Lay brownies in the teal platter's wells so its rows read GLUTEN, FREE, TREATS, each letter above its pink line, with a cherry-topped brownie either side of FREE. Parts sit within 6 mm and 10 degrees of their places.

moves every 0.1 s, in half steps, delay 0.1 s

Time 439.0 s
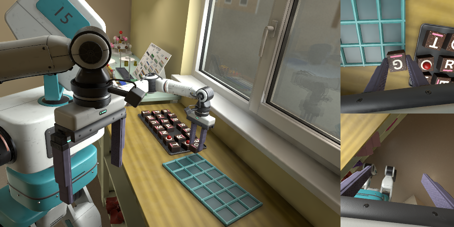C525 R473594360500600500450500413128e401545347 L550667519499600500435499576044e490608562

L503508495500508498500
L500504498500504500500
hold
hold
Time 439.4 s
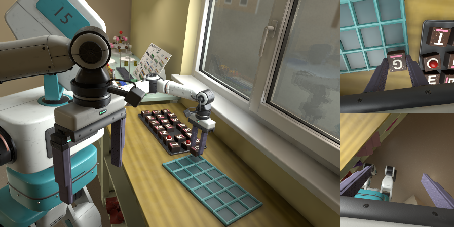C525 R473593360500600500450500413128e401545347 L551669517500600500441500581044e491608561

hold
L500508500
L502518500
L502530500
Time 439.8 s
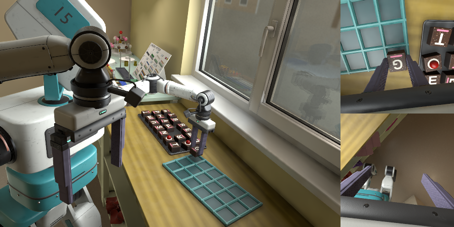C525 R473594360500600500450500413128e401545347 L551670517500600500442500581044e491608561

L502534500
L500528500
L500518500498500500507
hold
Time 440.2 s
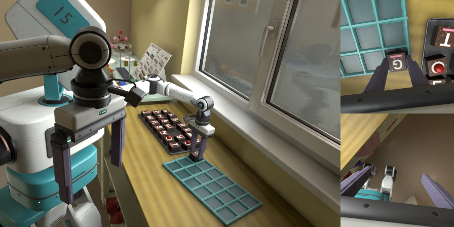C525 R473594360500600500450500413128e401545347 L552677517500600500442500581044e491608561

hold
hold
hold
hold
L500492500
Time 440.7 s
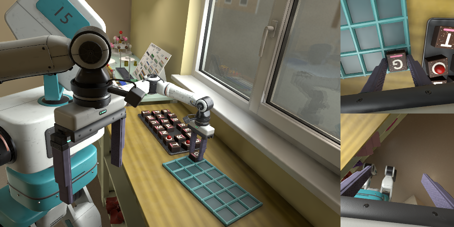C525 R473594360500600500450500413128e401545347 L552677517500600500442500581051e491608561

L500480500
L500466502502498500500
L496456509502496500505
L492456527500490500500
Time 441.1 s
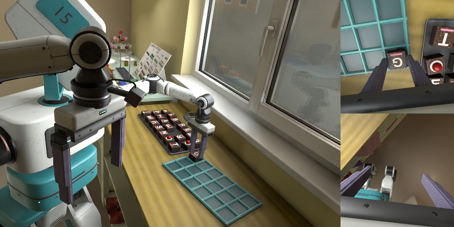C525 R473594360500600500450500413128e401545347 L552673517500600500441500581051e491608561

L488464549500480500500
L481476572500472500500
Re500498500 L476486589500468500500e445504528
L473494601500466500500
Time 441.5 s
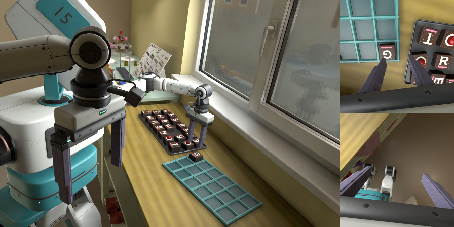C525 R473594360500600500450500413128e401545347 L549665527500600500431500572056e484607565

L472498605500466500500
L472500607502466500500
L474500605502466500500
L474500605500466500500e456504514
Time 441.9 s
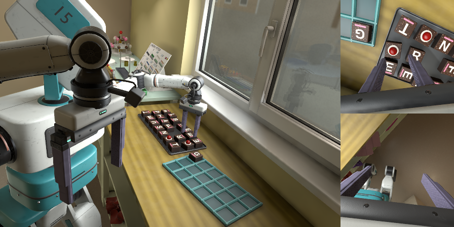C525 R473594360500600500450500413128e401545347 L543664549500600500415500552056e471608570

L472500605500466500500e461504510
L472500607502466500500e467504503
L472500607502466500500e474500505
L472502605502466500500e483500503
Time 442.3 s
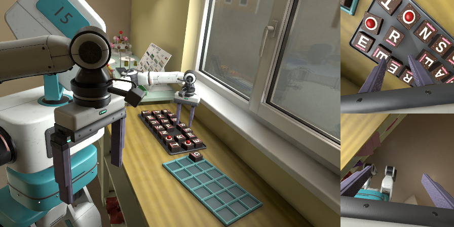C525 R473593360500600500450500413128e401545347 L537664572500600500404500528056e463609572

L472500605502466500500e489500502
L472500607502466500500
L472502605502466500500
L476504599502466500500
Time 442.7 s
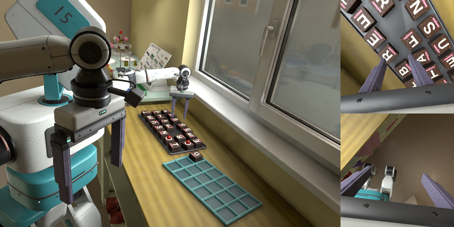C525 R473594360500600500450500413128e401545347 L531664595500600500400500502056e460608572

L477508593502466500500
L482518580502466500500
L487524563502468498500
L492530541502472498500
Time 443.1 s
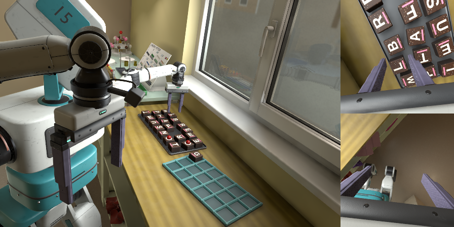C525 R473593360500600500450500413128e401545347 L525667615499600499403499476056e465607571

L497532526502478500500
L500530512502486500500
L502524502
L500516500
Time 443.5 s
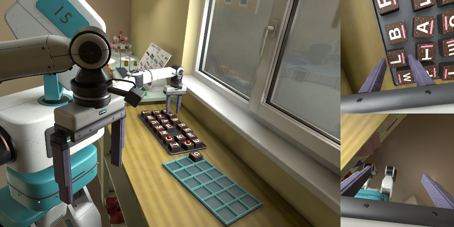C525 R473594360500600500450500413128e401545347 L524673622500600500408500460056e469608571

L500510500
L502504500
hold
L500500500500498500500
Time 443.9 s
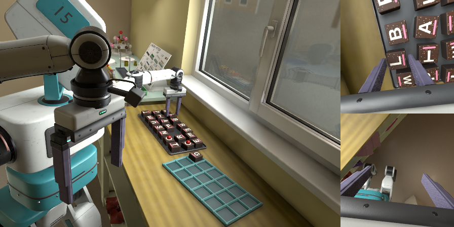C525 R473593360500600500450500413128e401545347 L524676622500600500408500460056e469609571

L500500500
L500500500500500500500
hold
L500504498
L500510498500498500492e500510500
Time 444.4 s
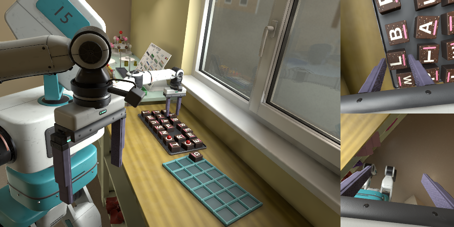C525 R473594360500600500450500413128e401545347 L524676622500600500409500459056e469609571

L500512498
L500510498
hold
hold
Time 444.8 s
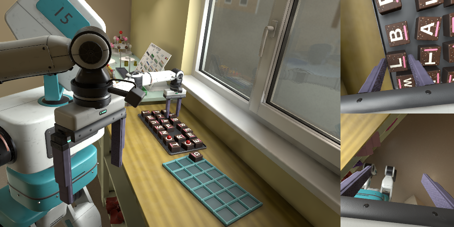C525 R473594360500600500450500413128e401546347 L524678621500600500409500459050e468610571

hold
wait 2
L500500502500500500497
hold
L500500500500500500496
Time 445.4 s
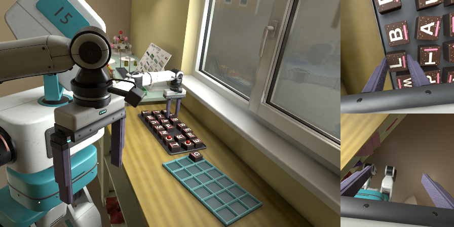C525 R473594360500600500450500413128e401545347 L524678622500600500409500459048e468610571

hold
hold
hold
L500490500
L500478500
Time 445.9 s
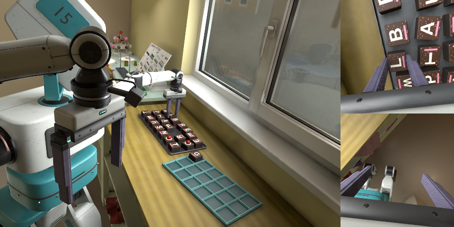C525 R473594360500600500450500413128e401545347 L524678622500600500409500459044e469610571

L500462500
L500450498
L504452489
L507460475
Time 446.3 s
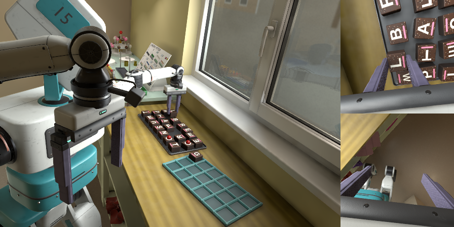C525 R473593360500600500450500413128e401545347 L524670621500600500409500459044e469608571

L516474452500498500500
L523484429500496500500e472508507
L527492408498496500500e474512507
L531498398498494500500e483508505
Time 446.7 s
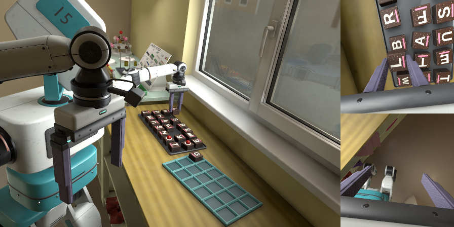C525 R473594360500600500450500413128e401546347 L527664611500600501410500457044e464607572

L532500394e493504503
L534500393498496500500e504504501
L534500393498494500500e513502498
L534502393e521502498
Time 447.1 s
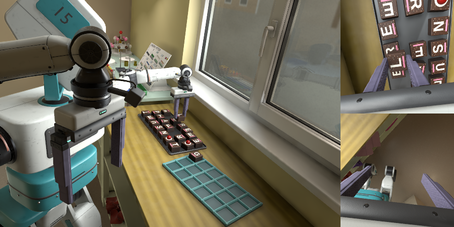C525 R473594360500600500450500413128e401545347 L534664589500600501411501454044e462608572

L534500393498496502500e529500496
L532500392498496502500e536500493
L532500392498496500500e540498492
L534500395498494500500e545498489
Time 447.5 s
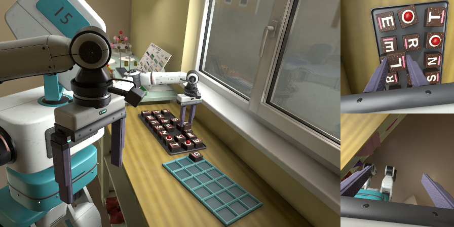C525 R473593360500600500450500413128e401545347 L541664566500600501413500451044e468608571

L534498395e552498484
L534500395498496500500e557498481
L532500394500496500500
L532500394500496500500
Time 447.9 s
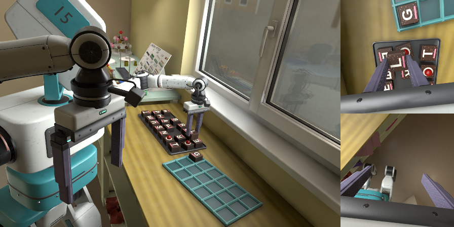C525 R473593360500600500450500413128e401545347 L549664543500600500415500448044e479608567

L534502395498494500500
L533504397498494500500
L529510406
L525514419500496500500
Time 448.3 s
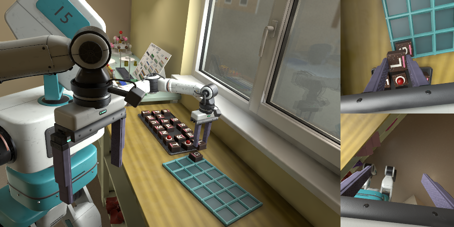C525 R473594360500600500450500413128e401545347 L556664520499600500417500445044e493607559

L521518437
L516518454498496498500
L508512473
L503506486
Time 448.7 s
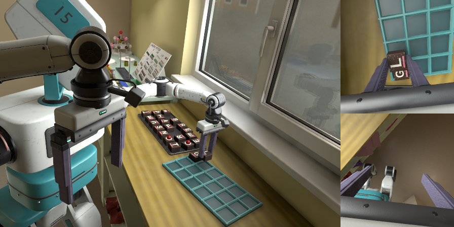C525 R473594360500600500450500413128e401545347 L561668505500600500418500442044e502608552

hold
L502502500
hold
hold
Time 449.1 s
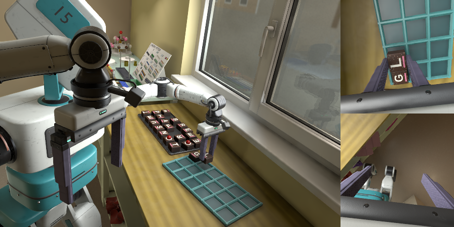C525 R473594360500600500450500413128e401545347 L561669504500600500419500442044e503608551

L500500500
L500508500
L500520502
L500530502
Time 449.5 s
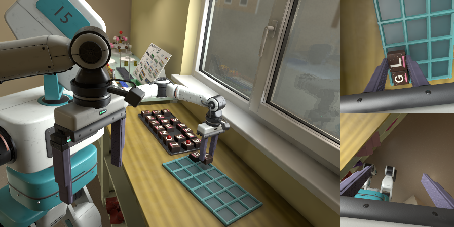C525 R473594360500600500450500413128e401545347 L561670504500600500419500442044e503608551

L500534502
L500528500
L500516500500500500507e502494500
L500506500
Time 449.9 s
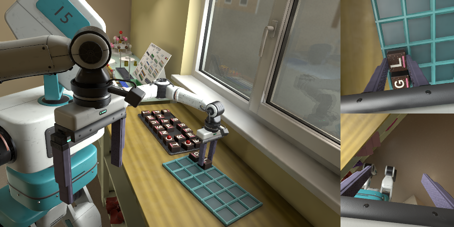C525 R473593360500600500450500413128e401545347 L561677504500600500419500442044e503609552

hold
hold
L500500500
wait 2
L500492500
L500480500
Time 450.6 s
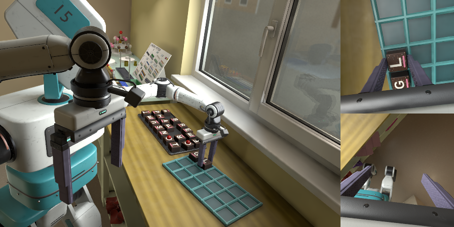C525 R473594360500600500450500413128e401545346 L561677504500600500419500442051e503608552

L498464502500498500500
L494456507500496500500
L485458522500488500500
L472464539500478502500
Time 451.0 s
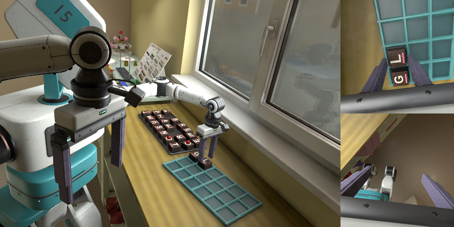C525 R473594360500600500450500413128e401545347 L561670505500600500419500441051e502607552

L457474561500470502500
L445486577500466500500
L440494584500464500500e420506553
L438498585500462502500e417508546
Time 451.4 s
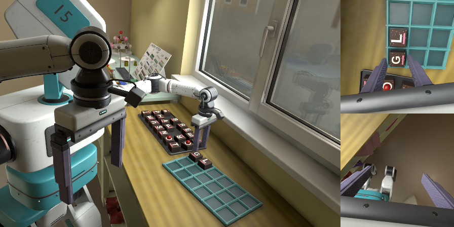C525 R473594360500600500450500413128e401545346 L552665517500600500433500425051e491607561

L437500587500462502500e414508542
L437500587502464502500e411506535
L437500587502464502500e413506527
L437500587500462502500e412508519
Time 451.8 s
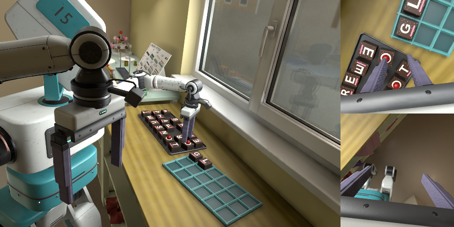C525 R473593360500600500450500413128e401546347 L538664536500600500457500410051e472608570

L437500587500462500500e414508513
L437502587502464500500
Re498500498 L437502587502464502500e418484504
L437500589500464502500e421480498
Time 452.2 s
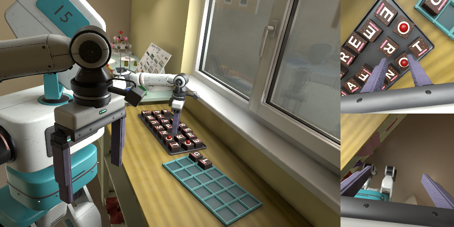C525 R473593360500600500450500413128e401545347 L525664555500600499484500401051e452610573

L439498588500464500500e425492495
L440500586502464500500e434500493
L440504584502462500500e445500491
L445510579500462500500e453500490
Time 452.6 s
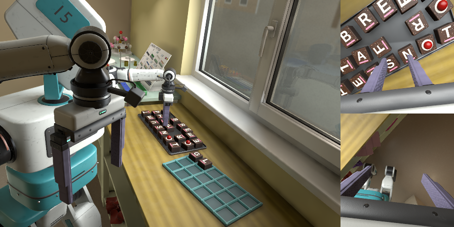C525 R473593360500600500450500413128e401545347 L511664574500600499511499401051e436608572

L454518566500464502500e465504493
L463524552502466502500
L477530534502470500500
L486532520502476500500
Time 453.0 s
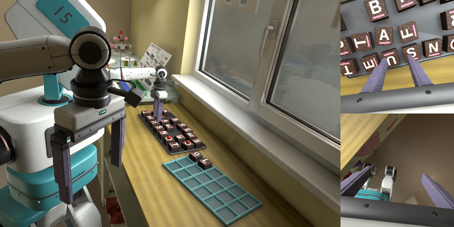C525 R473594360500600500450500413128e401545347 L500668588500600499538499408051e428608570

L494530509500484500500
L499524504500492500500
L500516500
L500510500
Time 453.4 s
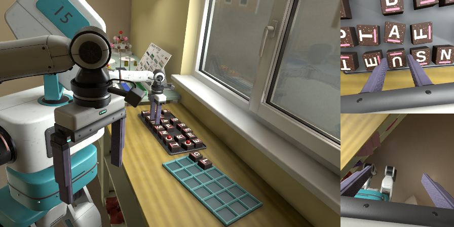C525 R473593360500600500450500413128e401545347 L498674591500600499550499413051e427610570

L500504500
hold
hold
L500506500
L500512500502502500497
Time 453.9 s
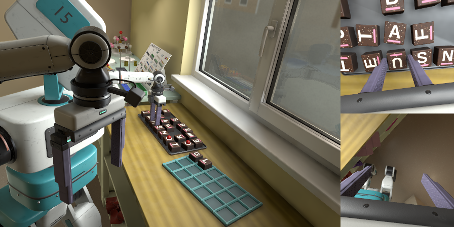C525 R473593360500600500450500413128e401545347 L499676591500600500550500413051e427610570

L500512500
L500508500
L500504500e500508500
hold
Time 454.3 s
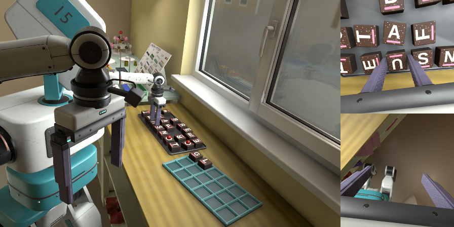C525 R473594360500600500450500413128e401545347 L498678591500600500549501413048e427610570

hold
hold
hold
hold
L500500500500500500497
L500500500500500500496
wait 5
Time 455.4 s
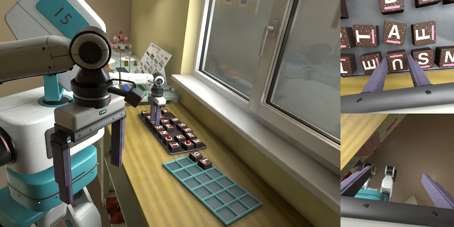C525 R473594360500600500450500413128e401546347 L498678591500600500549501413048e427611570

hold
hold
hold
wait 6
L500490500
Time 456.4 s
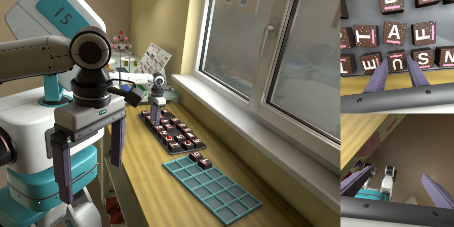C525 R473594360500600500450500413128e401546347 L498678591500600500549501413044e427611570

L500478500498500498500
L500462500
L500450500
L505452495500506502500e507486504
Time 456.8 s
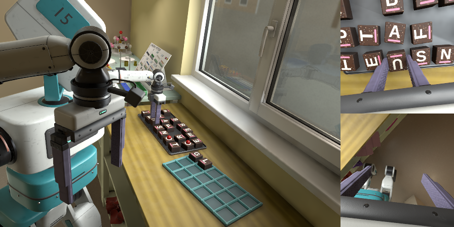C525 R473593360500600500450500413128e401546347 L498672591501600500549499413044e426610570

L508460489500512502500e512490502
L515474478500522500500e511498504
L521484470500530500500
L528492461500536500500
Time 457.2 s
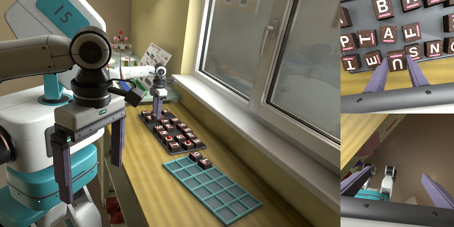C525 R473593360500600500450500413128e401545347 L501664588500600500538499408044e428607570

L532498455500538500500
L532500455500538500500
L534500454500538500500
L534500454500538500500e529504506
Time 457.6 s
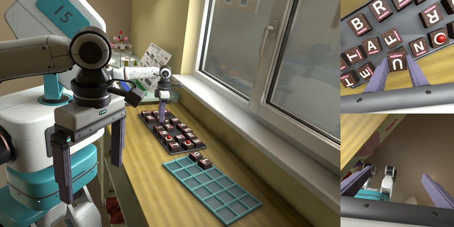C525 R473594360500600500450500413128e401545347 L508664579500600500511500401044e433607571

L532500453500538500500e534504505
L532500453498536500500e534504505
L532498455498536500500e532504504
L532500455500538500500
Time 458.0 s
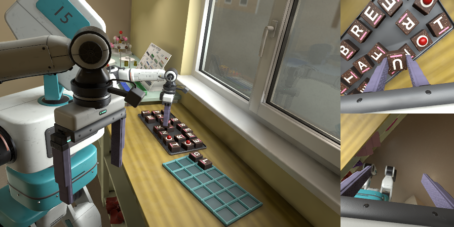C525 R473593360500600500450500413128e401545347 L515664568500600499482499402044e440607573

L532500455500538500500
L534500454500538500500
L534500454500538500500
L532500453500538500500
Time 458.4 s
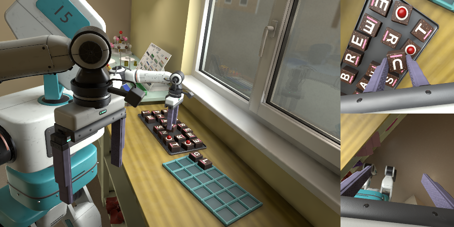C525 R473594360500600500450500413128e401545347 L522664558500600500455500411044e448607573

L532498455498536500500
L532498455498536500500e544506497
L532500455500538500500e546508495
L534500454500538498500
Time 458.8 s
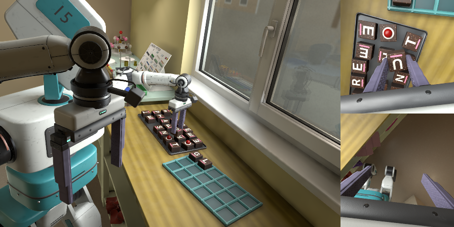C525 R473594360500600500450500413128e401545347 L530664547499600500429499430044e460607572

L534500454500538498500
L532500455500538500500
L532500455500538500500
L532500453498536500500
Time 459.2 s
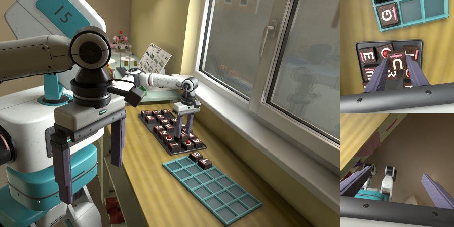C525 R473593360500600500450500413128e401545347 L536664539499600500413500450044e468607571

L534498454498536500500
L534498456500538500500
L532500455500538500500
L532500455500538500500
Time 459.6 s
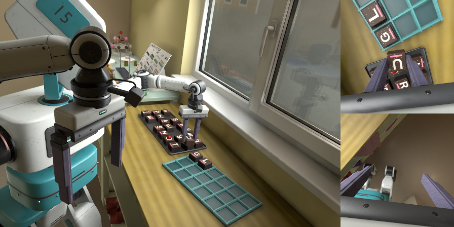C525 R473594360500600500450500413128e401545347 L543664529499600500403499476044e479606567

L534500456500538498500
L534500454500536498500
L532500453500536500500
L532498453500538500500
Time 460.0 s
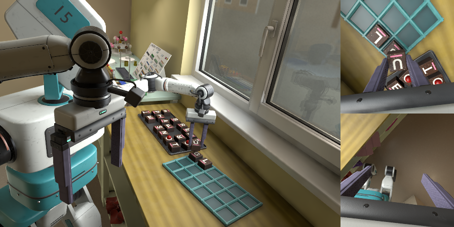C525 R473593360500600500450500413128e401545347 L551664519499600500400499505044e489607562

L532498455500538500500
L532500455500538500500
L532500455500538498500
L534500456498538498500
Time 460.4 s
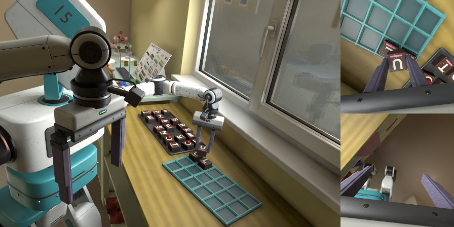C525 R473593360500600500450500413128e401545347 L558664509499600500406499533044e499608555

L534500454498536500500
Re500500502 L532502453500536500500e537496461
L532504455500538498500
L530508461500538498500
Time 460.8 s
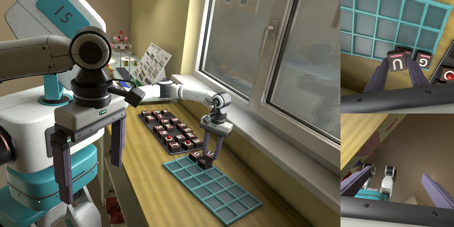C525 R473594360500600500450500413128e401545347 L565664499499600500419499558044e507608547

L525514466500536500500
L520518471500532500500
L515518478500526500500
L509512487500518500500
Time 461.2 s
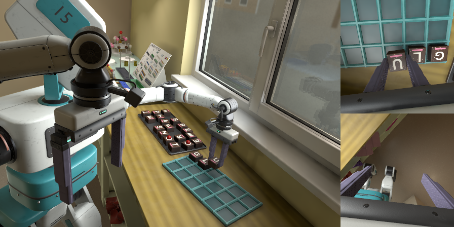C525 R473594360500600500450500413128e401545347 L570668491499600501438499579044e513609539

L503508495500510498500
hold
hold
hold
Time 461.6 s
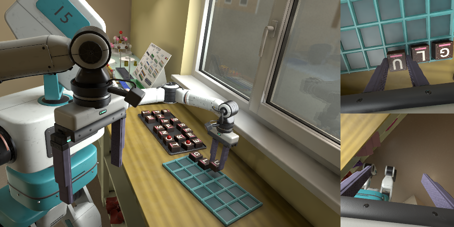C525 R473593360500600500450500413128e401545347 L571669491500600501442499582044e514609538

L502510500498500500500
L502522502498498500500
L500530502
L500532500
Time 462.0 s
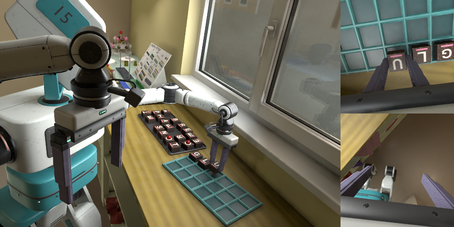C525 R473594360500600500450500413128e401545347 L571672491500600500441500581044e513610539

L500526500
L500516500500500500507
L500506500
L500502500
